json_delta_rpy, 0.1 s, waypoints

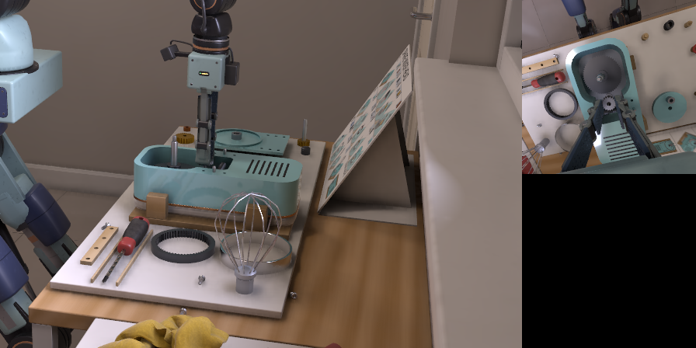R 453 -88 859, -1 0 -100, 4 100 0, 26. Base. Camera 687 -1519 1366, -8 93 -35, 99 11 6

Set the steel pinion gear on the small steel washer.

{"arm": {"position": {"x": 0.0, "y": 0.0, "z": -5.0}, "rotation": {"roll": 0.0, "pitch": 0.0, "yaw": 0.1}, "grip": 0.15}, "base": {"forward": -0.2, "left": 0.0, "turn_left": 0.0}}
